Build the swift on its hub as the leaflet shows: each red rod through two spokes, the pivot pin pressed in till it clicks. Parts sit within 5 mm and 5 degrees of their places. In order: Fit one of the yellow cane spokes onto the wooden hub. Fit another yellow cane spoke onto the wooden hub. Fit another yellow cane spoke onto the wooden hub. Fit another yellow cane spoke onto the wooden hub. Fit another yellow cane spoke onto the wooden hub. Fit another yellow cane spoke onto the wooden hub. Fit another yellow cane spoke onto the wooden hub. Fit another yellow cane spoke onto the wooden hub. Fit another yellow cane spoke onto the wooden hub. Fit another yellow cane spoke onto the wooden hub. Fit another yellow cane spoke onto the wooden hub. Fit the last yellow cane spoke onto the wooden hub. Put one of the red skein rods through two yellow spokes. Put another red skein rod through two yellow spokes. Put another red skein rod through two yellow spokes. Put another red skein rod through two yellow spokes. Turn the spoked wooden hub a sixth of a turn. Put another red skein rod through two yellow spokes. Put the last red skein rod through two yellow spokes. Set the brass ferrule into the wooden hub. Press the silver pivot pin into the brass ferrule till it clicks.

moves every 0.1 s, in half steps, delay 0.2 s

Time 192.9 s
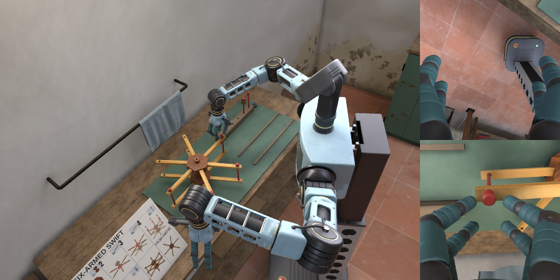C547 R480800544494600496435494424030t518477631i519523631m481522631r481477630e554733572 L472729363500600500518500598112t519566631i519434631m481434631r481566631e543689337

R513474506500462503500
R516486506500456503500
R516494506500454503500
R518498507503452503500
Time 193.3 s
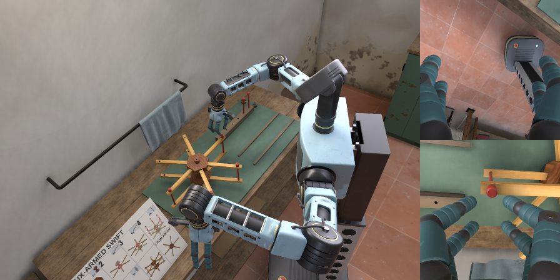C547 R481793545494600496447493416030t518477631i519523631m481522631r481477630e556731573 L473729363500600500518500598112t519566631i519434631m481434631r481566631e543689337

R516500506503452503500
R517500504503452503500
R516500506502452504500
R518500507502452504500e512492505
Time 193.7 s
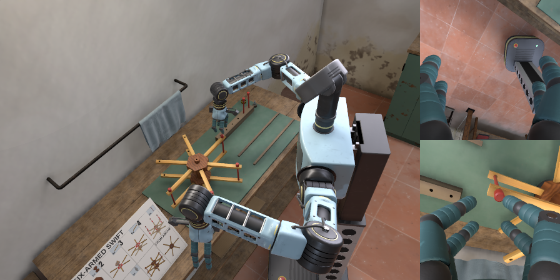C547 R483793546494600495471494404030t518477631i519523631m481522631r481477630e559731574 L473729363500600500518500598112t519566631i519434631m481434631r481566631e543689337

R518500507500450503500
R518500507500450503500
R516502506502452504500
R516502506502452504500
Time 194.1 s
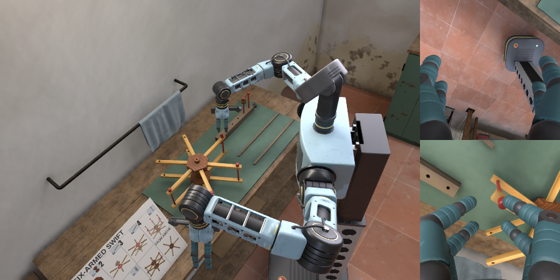C547 R486793547493600495499495400030t518477631i519523631m481522631r481477630e562730575 L473729363500600500518500598112t519566631i519434631m481434631r481566631e543689337

R517502504503452503500
R517500504503452503500
R518502507503452503500
R518502507502452504500
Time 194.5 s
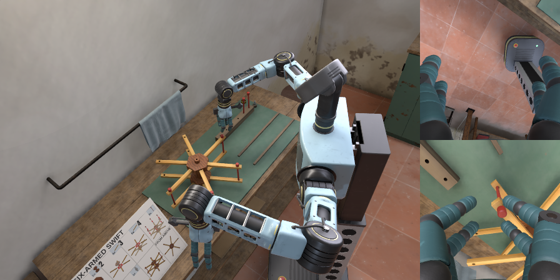C547 R488793547493600493527496404030t518477631i519523631m481522631r481477630e564730575 L473729363500600500518500598112t519566631i519434631m481434631r481566631e543689337

R518502507500450503500
R518504507500450503500
R518504507502452504500
R516504506503456503500
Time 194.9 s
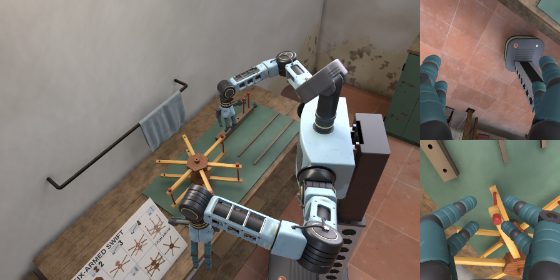C547 R491794548493599493553498415030t518477631i519523631m481522631r481477630e567730576 L473729363500600500518500598112t519566631i519434631m481434631r481566631e543689337

R515504504502466501500
R513504503502476501500
hold
hold
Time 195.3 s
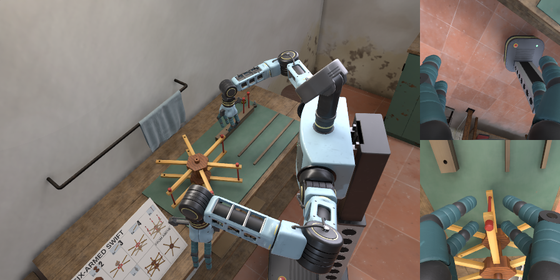C547 R493795549493599492572499431030t518477631i519523631m481522631r481477630e569730577 L473729363500600500518500598112t519566631i519434631m481434631r481566631e543689337

hold
hold
R499516504
R496534507
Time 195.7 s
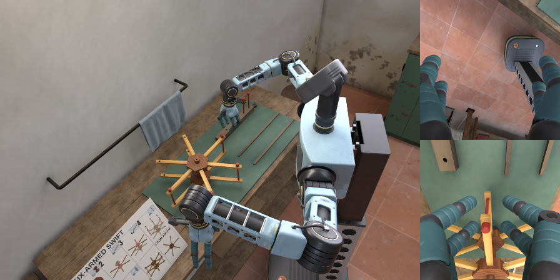C547 R494795550493599492576500435030t518477631i519523631m481522631r481477630e570730577 L473729363500600500518500598112t519566631i519434631m481434631r481566631e543689337

R489548501
R481550492
R477540481
R476528475t500504500i500495500m500496500r500505500e468506492
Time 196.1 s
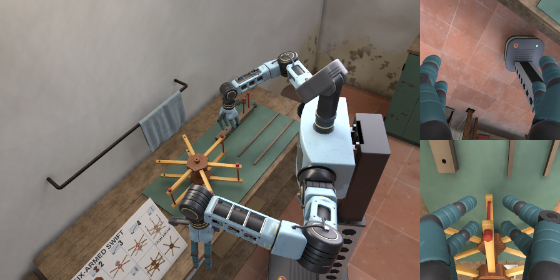C547 R493801550494599492576500435030t518477631i519523631m481522631r481477630e569731576 L473729363500600500518500598112t519566631i519434631m481434631r481566631e543689337

R482516478r500509500
R489508485m500496500r500503500
R495502491t500504500i500495500m500496500r500504500
Rt500504500i500496500m500496500r500503500
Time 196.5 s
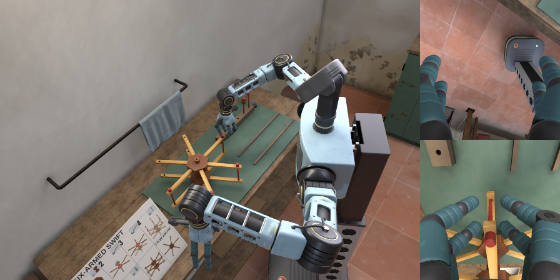C547 R489806547494599492576500435023t518480631i519519631m481519631r481482630e564733575 L472729363500600500518500598112t519566631i519434631m481434631r481566631e543689337

R501500498m500496500
Rt500501500m500498500r500501500
R504498498t500503499i500494498m500493498r500506498
R507496495t500506497i500488495m500488495r500512495
R511494493t500508497i500486494m500485494r500515494
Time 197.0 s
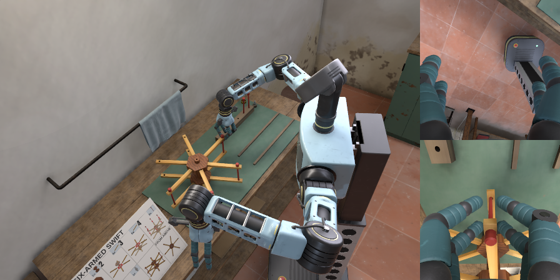C547 R488806546493599492576500435015t518484631i519515631m481516631r481484631e562733575 L473729363500600500518500598112t519566631i519434631m481434631r481566631e543689337

R511494493m500486494
Ri500495498
R505498497t500499500i500501500m500490496r500510496
R503498497t500494502i500508503m500498499r500502499
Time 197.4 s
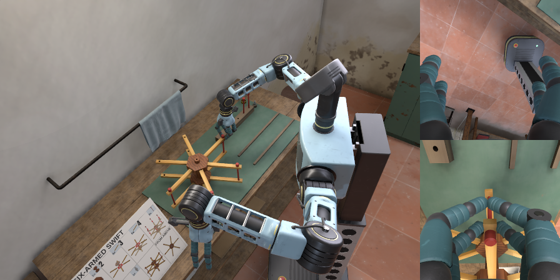C547 R489805545493599492576500435000t518490628i519504626m481515630r481485630e563733575 L473729363500600500518500598112t519566631i519434631m481434631r481566631e543689337

R499498494
R498498493t500499501i500501501m500492497r500508498
R495498493t500506498i500492497m500485494r500514495
R495500493i500491496r500514494
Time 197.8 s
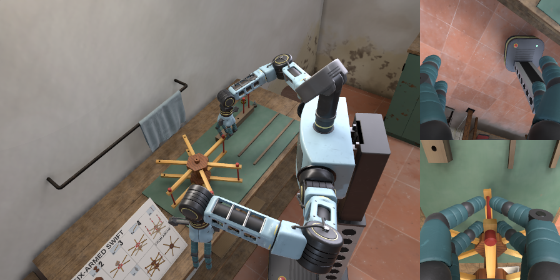C547 R490805545494599492576500435006t518486629i519509628m481516631r481484630e563733575 L473729363500600500518500598112t519566631i519434631m481434631r481566631e543689337

R495500493
hold
Rt500496501i500506502m500495498r500504498
R501498498t500494502i500508503m500498499r500502499
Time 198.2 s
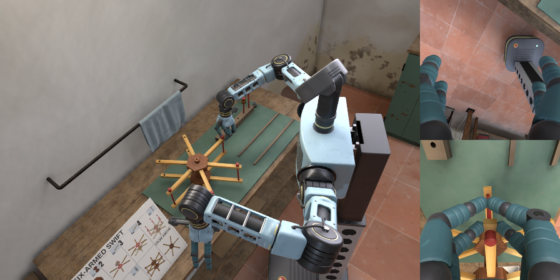C547 R488805544494599492576500435000t518490628i519504626m481515630r481486630e562733574 L473729363500600500518500598112t519566631i519434631m481434631r481566631e543689337

hold
Rt500501500i500499500m500492497r500508497
Rt500507497i500491496m500485494r500514494
hold
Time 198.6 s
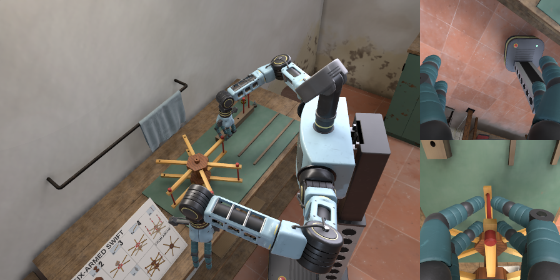C547 R488805543494599492576500435008t518486630i519510629m481516630r481484630e562733574 L473729363500600500518500598112t519566631i519434631m481434631r481566631e543689337

Rt500504498r500514495
R501500498t500501500i500498499m500488495r500512496
Rt500495502i500507502m500496498r500504499
R501502498t500489503i500516504m500505500r500495500
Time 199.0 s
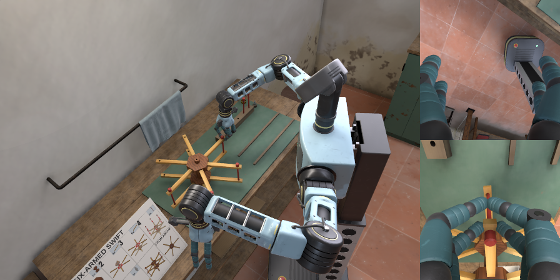C547 R488805543493599492576500435000t518491628i519504626m481514630r481485630e562733574 L473729363500600500518500598112t519566631i519434631m481434631r481566631e543689337

Rt500487503i500518505m500508501r500492501
R503500500i500514503m500509501r500491501
R506498502m500506501r500494501
R516496516m500502500r500498500
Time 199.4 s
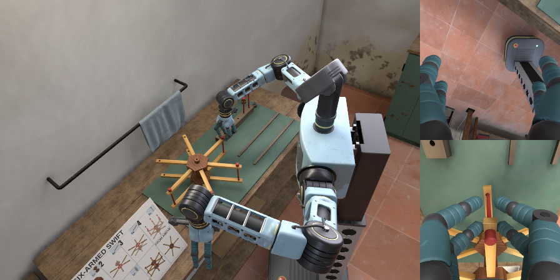C547 R488805543493599492576500435018t518481630i519515630m481518630r481482630e562733574 L473729363500600500518500598112t519566631i519434631m481434631r481566631e543689337

R532496534
R535498539
hold
R514500514
